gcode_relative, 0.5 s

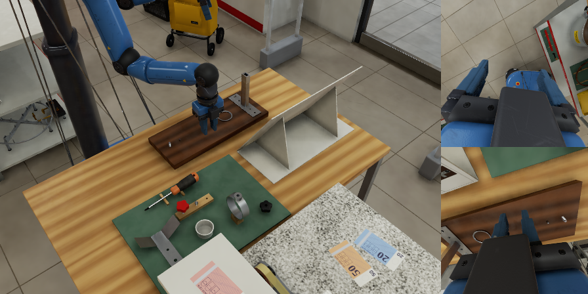R 407 -457 105, 0 1 -100, -91 -41 0, 27. L 484 216 183, 26 0 -97, -12 -99 -3, 94. Base. Camera 316 -1479 1073, 9 69 -72, 99 -14 -1

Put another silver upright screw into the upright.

T1 G91 G1 X-36.5 Y-130.9 Z-2.4 A0.1 B0.2 C-15.4 S26.9
